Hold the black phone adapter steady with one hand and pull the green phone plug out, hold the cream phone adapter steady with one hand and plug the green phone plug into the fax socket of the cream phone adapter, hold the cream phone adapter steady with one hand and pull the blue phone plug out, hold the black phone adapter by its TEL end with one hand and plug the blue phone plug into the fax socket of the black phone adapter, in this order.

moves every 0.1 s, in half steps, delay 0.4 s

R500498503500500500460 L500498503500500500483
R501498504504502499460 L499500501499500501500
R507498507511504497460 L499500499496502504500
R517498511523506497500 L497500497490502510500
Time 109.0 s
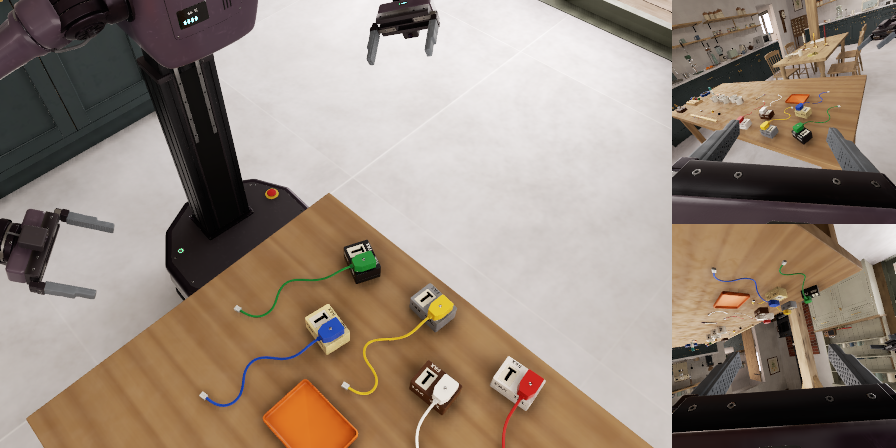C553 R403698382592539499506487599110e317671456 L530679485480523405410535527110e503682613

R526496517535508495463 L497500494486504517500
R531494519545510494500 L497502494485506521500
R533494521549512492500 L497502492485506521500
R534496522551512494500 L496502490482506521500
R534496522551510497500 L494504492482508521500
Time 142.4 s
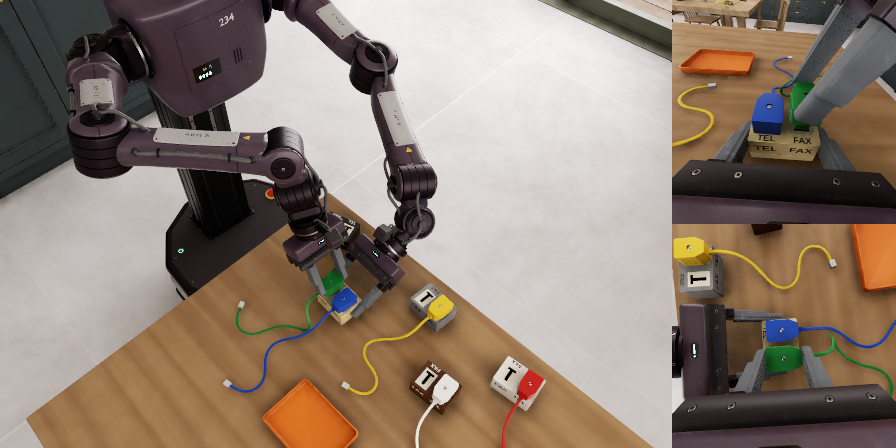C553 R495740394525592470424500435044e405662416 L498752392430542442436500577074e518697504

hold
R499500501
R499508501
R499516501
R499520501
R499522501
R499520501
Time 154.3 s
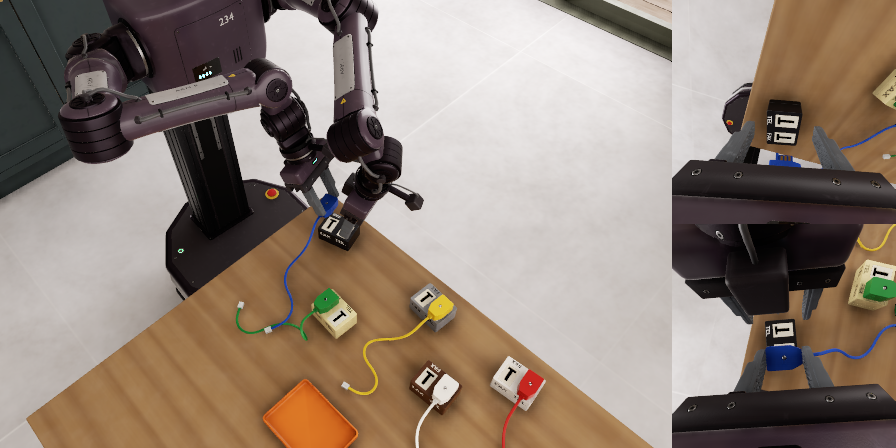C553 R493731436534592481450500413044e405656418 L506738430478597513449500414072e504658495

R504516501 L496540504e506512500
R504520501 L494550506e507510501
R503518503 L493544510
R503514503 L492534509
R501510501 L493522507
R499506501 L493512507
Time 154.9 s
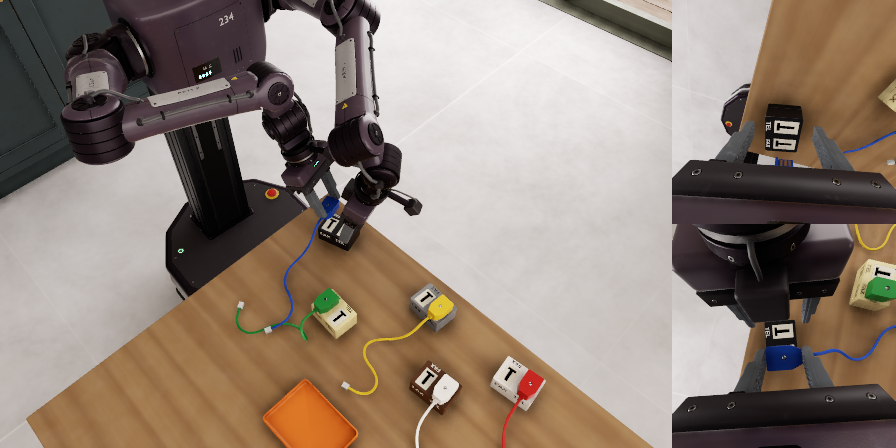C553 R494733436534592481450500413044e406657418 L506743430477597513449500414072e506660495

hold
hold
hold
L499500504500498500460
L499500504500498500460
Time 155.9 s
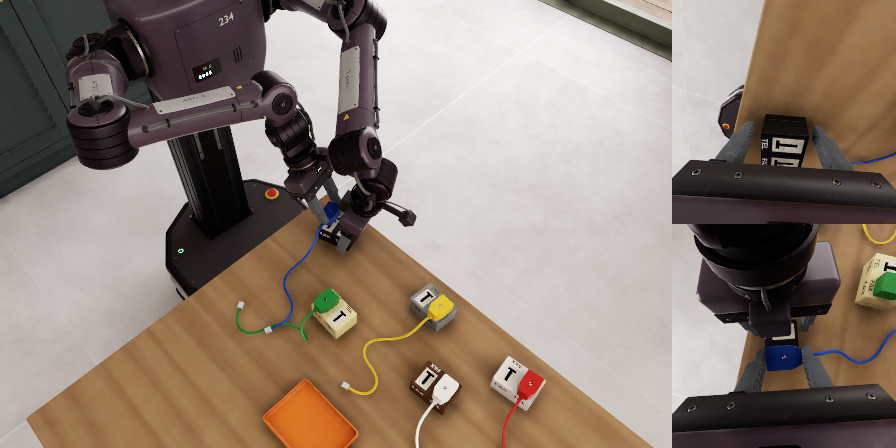C553 R495737436534592481450500413044e406659417 L504752432477597513450500413072e509663496

L500498503500500500490
L497498503500500500490
hold
hold
hold
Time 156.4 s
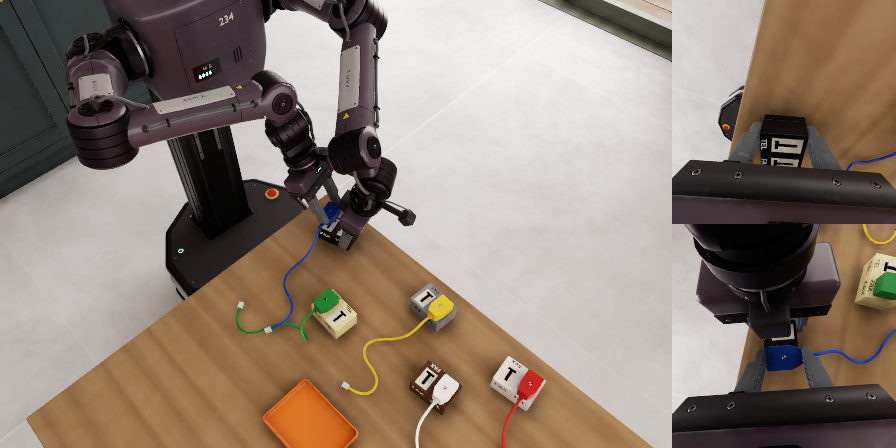C553 R495737436534592481450500413044e406659417 L504752432478597513450500413054e509663496

hold
hold
hold
hold
L500498503
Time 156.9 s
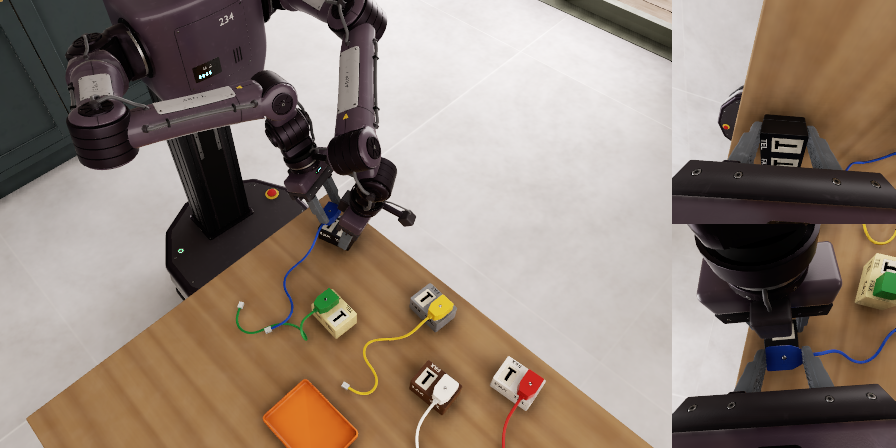C553 R495737436534592481450500413044e406659417 L504752432478597513450500413054e509663496

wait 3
R500504503
R501508501
R500510500e506500503
R499510501
R500508503
R499508501
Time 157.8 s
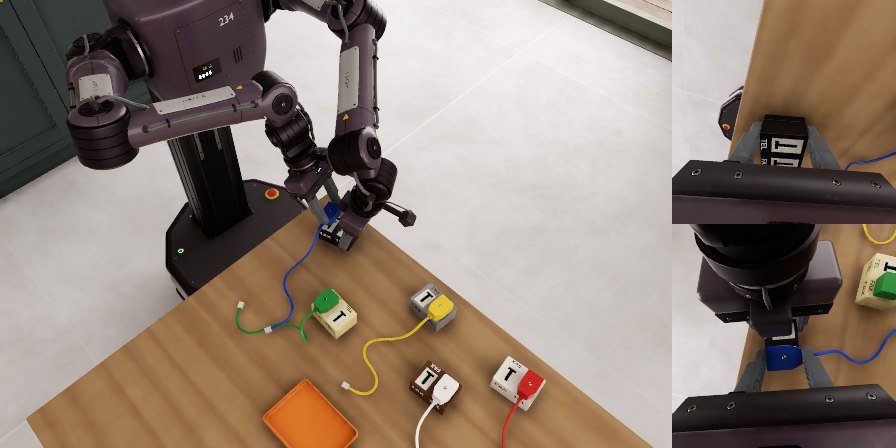C553 R495737436534592481450500413044e407659417 L504752431478597513450500413054e508663496

hold
hold
hold
R499508501
R499516501
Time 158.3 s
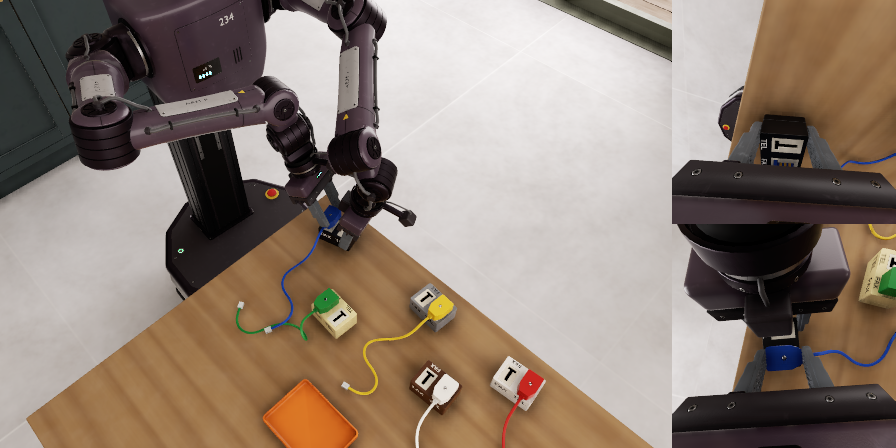C553 R495740436534592481450500413044e407660417 L504752431478597513450500413054e508663496

R499522501499500501500
R501522501
R499522501
R499524501
R500518500
hold
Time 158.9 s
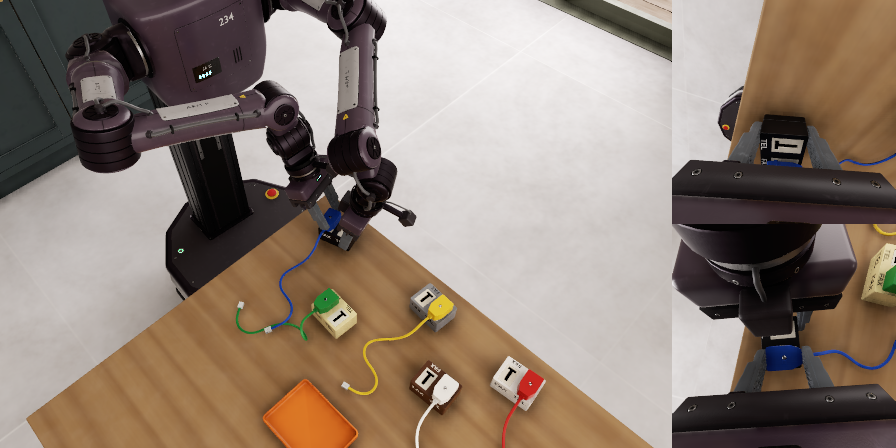C553 R495742436534592480450500413044e407661417 L504752431478597513450500413054e508663496

hold
R500506500
R499498501
R499496501
hold
hold
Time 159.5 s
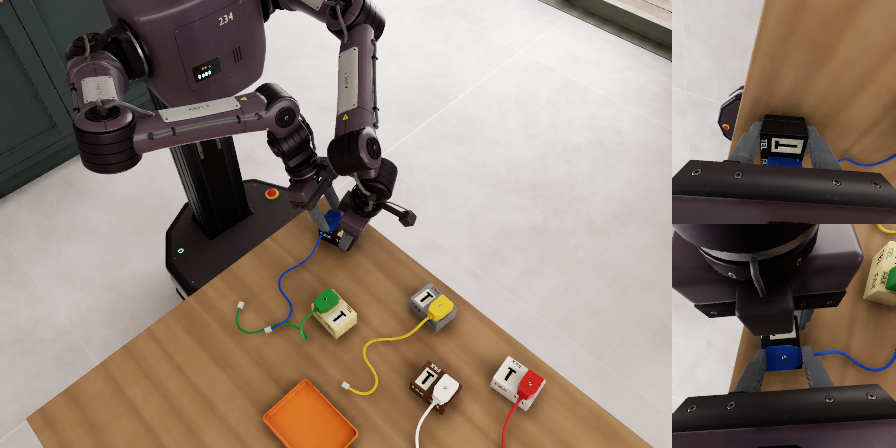C553 R495744436534592480450500413044e408662417 L504752431478597513450500413054e508663496

hold
R501498501500500500514 L499498504500500500510
L499498504500500500508
R499498501
hold
hold
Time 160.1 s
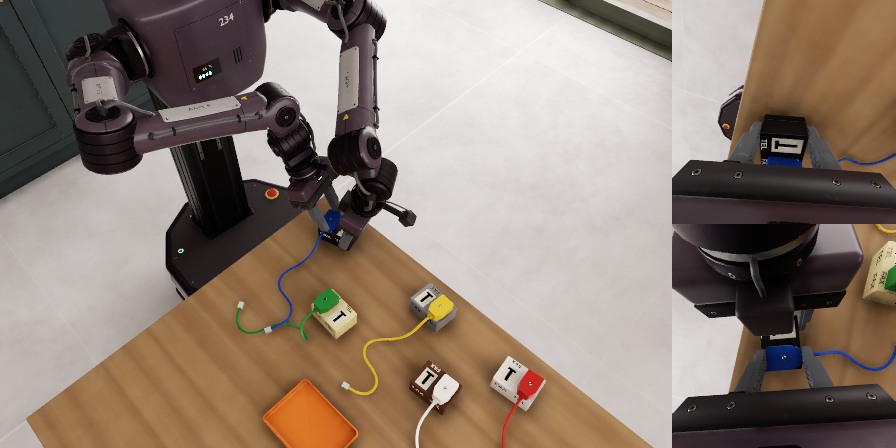C553 R495743436534592480450500413044e408662417 L504752431477597513450500413054e508663496

hold
R500496503
R499486501
R496470504
R490450507
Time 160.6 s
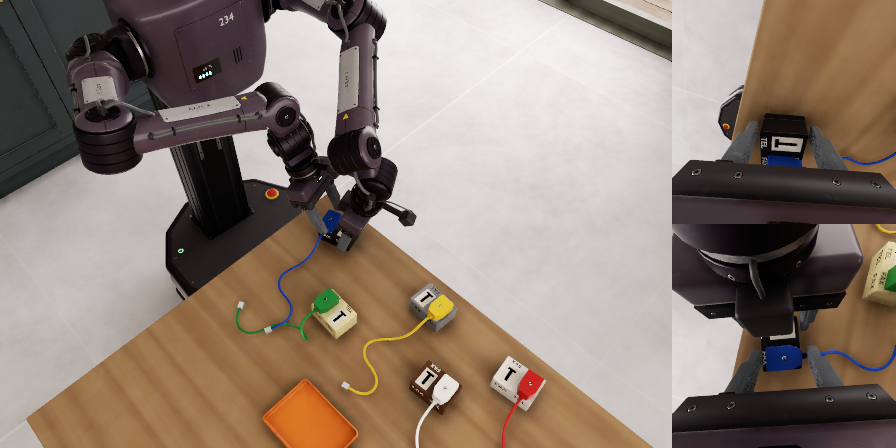C553 R495743435534592480450500413058e408662417 L504752432477597513450500413062e508663496

R486432511e486462506
R480428517e483452509
R478432520e480444514 L499500504499500499500
R482448516e483446517 L499502504496500493500
R487464510e487458516 L499500504493500487500
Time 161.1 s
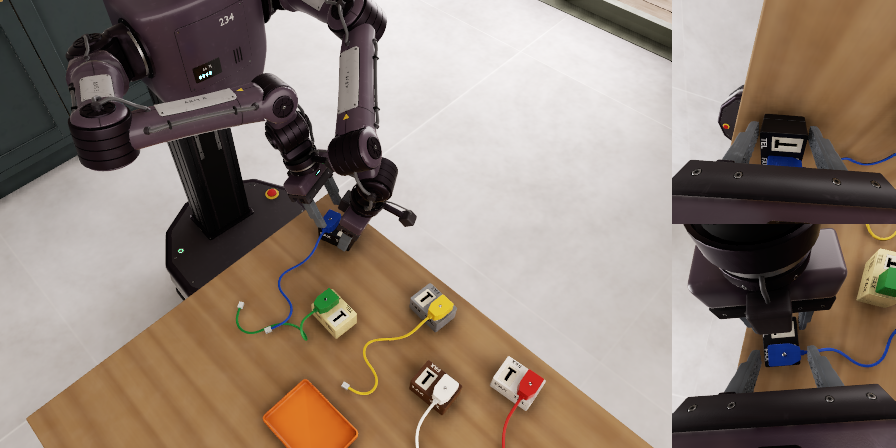C553 R494737436534592480450500413058e406659417 L504752431477597513450500413062e508663496

R493482507e493478510 L500498503488500480500
L499498501484500473500
L499498501487500476500
L499496501490500485500
R499498501 L500498503494500492500
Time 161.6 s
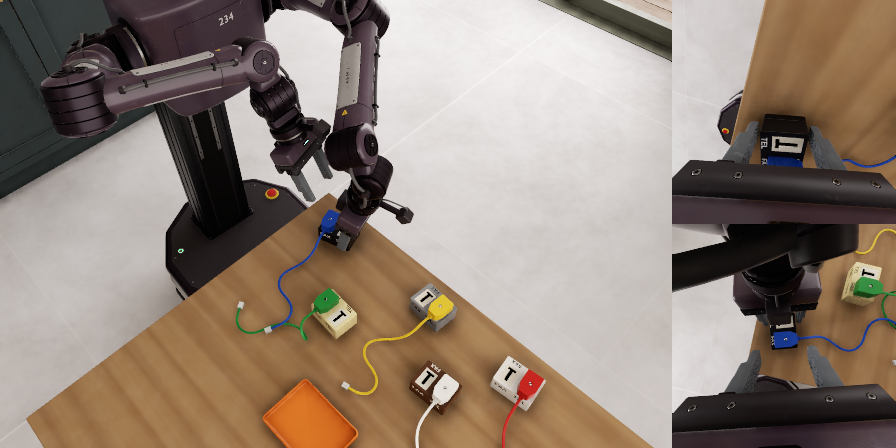C553 R489721440534592480450500413058e401644421 L504752432482598510450500413062e511661498

hold
hold
L499498501500500500460
L499498501500500500460
L497500503500500500460
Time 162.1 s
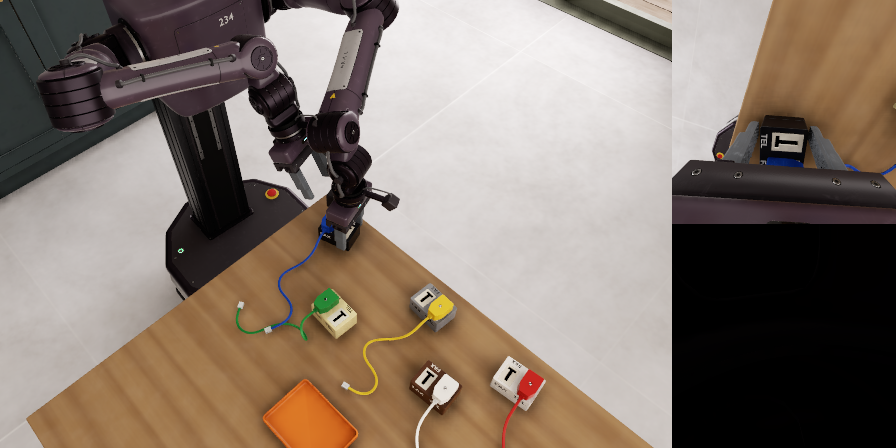C553 R489721440534592480450500413058e401644422 L504752432500600500450500413062e515658502

L499500504500500500460
L500500503500500500490
L500500503500500500490
L500498500500502500490
L503494494500506500500
L508490483500514500500
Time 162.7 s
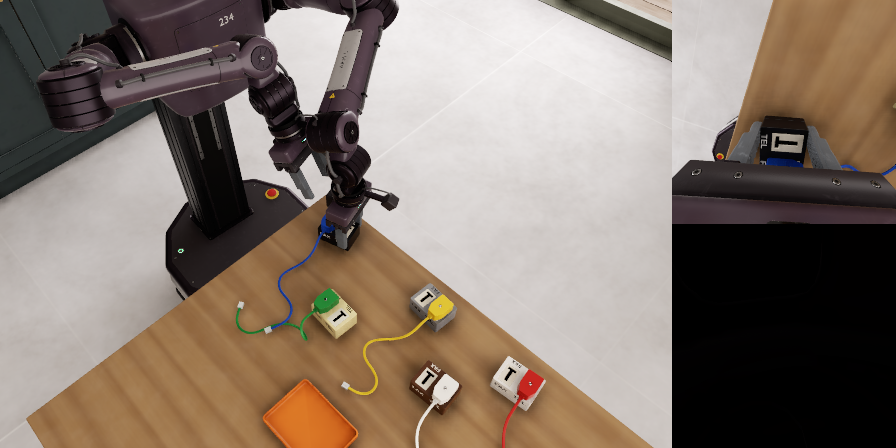C553 R489721440534592480450500413058e401644422 L504752432500600500450500413054e515658502

L512490470500522500500
L517492460500528500500
L517498460500530500500
L514504463497528500500
L511506474497520500500
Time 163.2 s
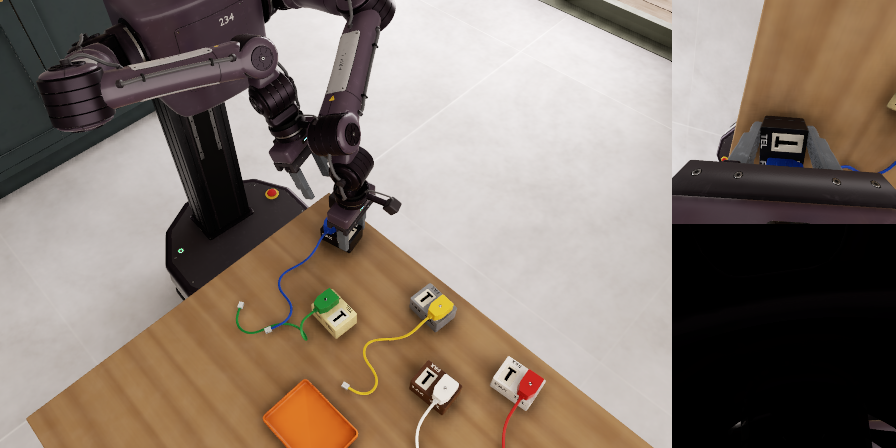C553 R489721440534592480450500413058e401644422 L505751429500600500443500418054e513658501

L507506487500512500500
L503504497
hold
hold
hold
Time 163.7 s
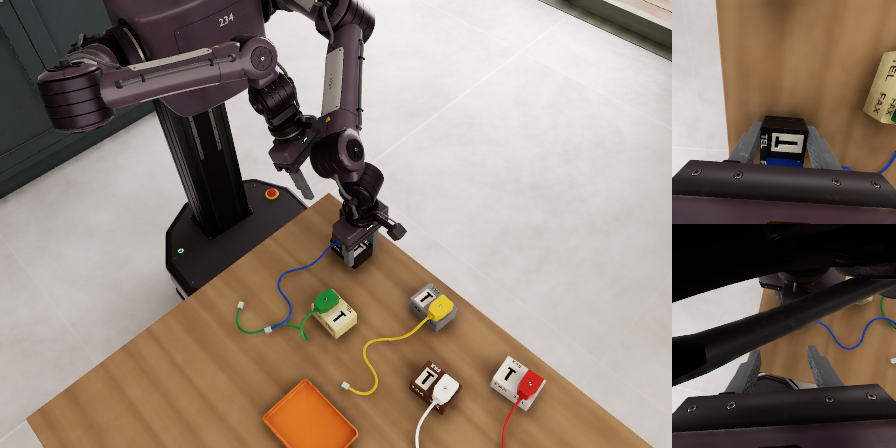C553 R489721440534592480450500413058e401644422 L509752419500600500426500433054e503661493

L499500504500500500500
L499502504500500500519
hold
hold
hold
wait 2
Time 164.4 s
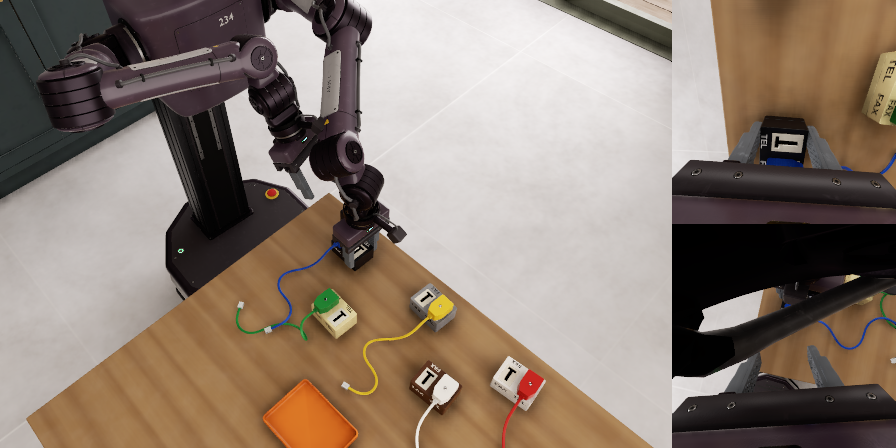C553 R489721440534592480450500413058e401644422 L509752418500600500425500434054e501662492

L501496504
L500486503
L500472503
L499452504
L496434507
L490420516
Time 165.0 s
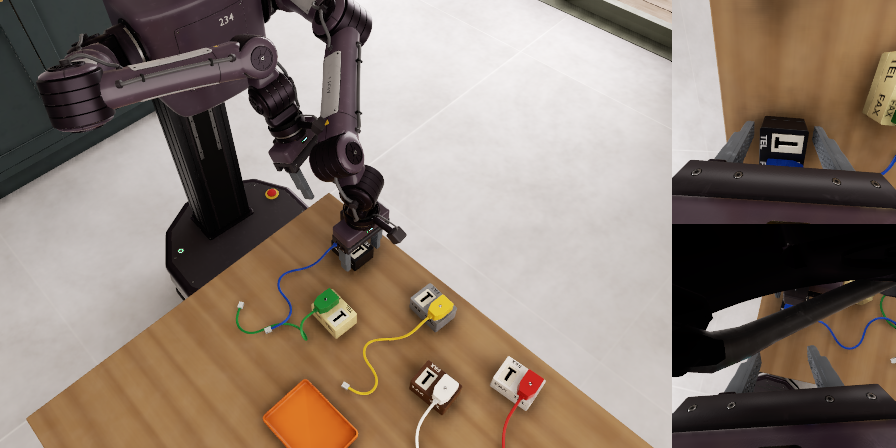C553 R489721440534592480450500413058e401644422 L509752418500600500425500434073e501662492

L485412521
L482408524
L482414524
L486434520e485456516
L492458514e483466511
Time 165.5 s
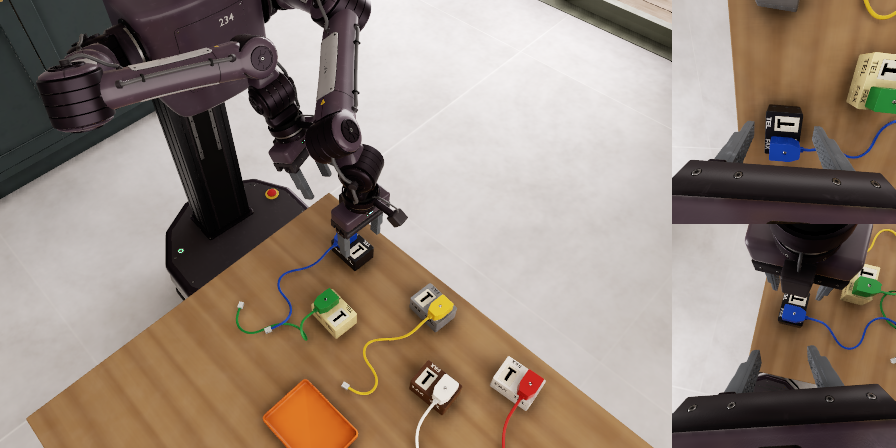C553 R489721440534592480450500413058e401644422 L509738419500600500425500434073e501653495

L496478510
L497494506
hold
hold
hold
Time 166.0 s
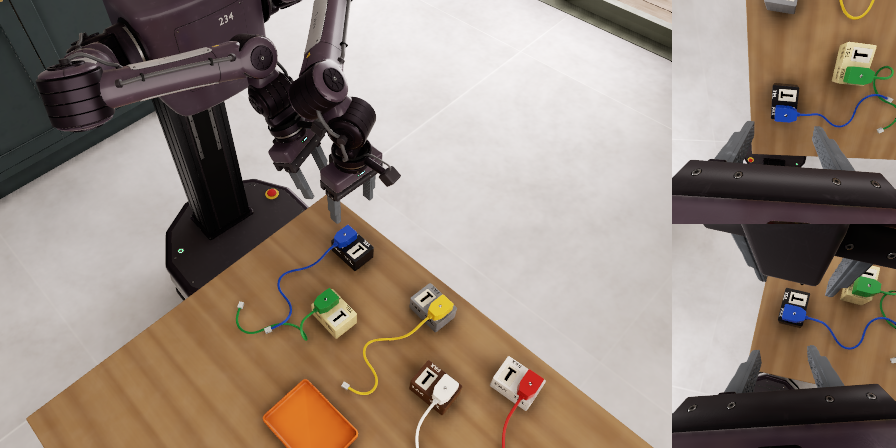C553 R489720440534592480450500413058e401643422 L505718424500600500425500434073e499640501

hold
hold
hold
hold
hold
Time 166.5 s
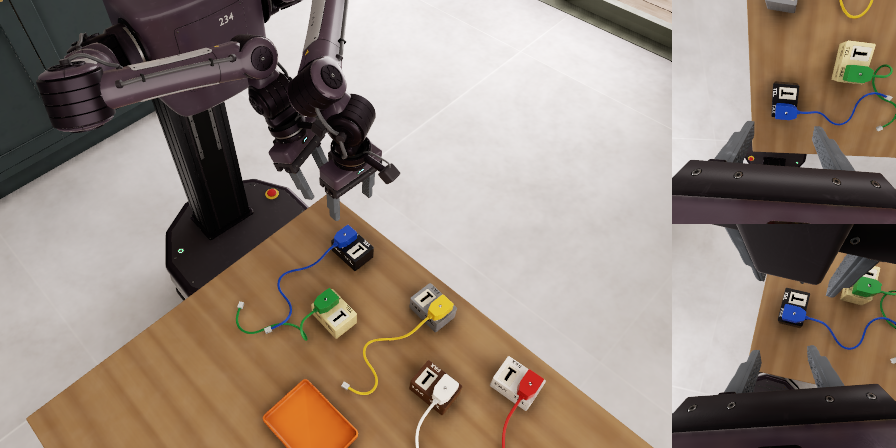C553 R489721440534592480450500413058e401643422 L505717424500600500425500434073e499639501

hold
hold
hold
hold
hold
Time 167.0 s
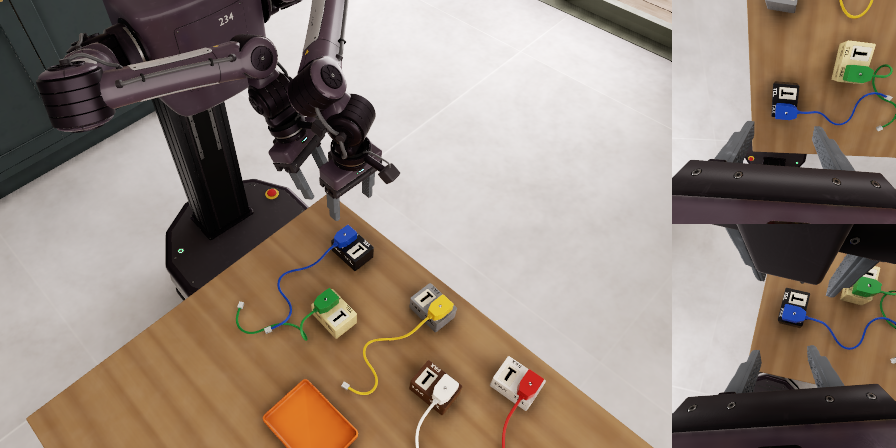C553 R489721440534592480450500413058e401643422 L505717424500600500425500434073e499639501

done
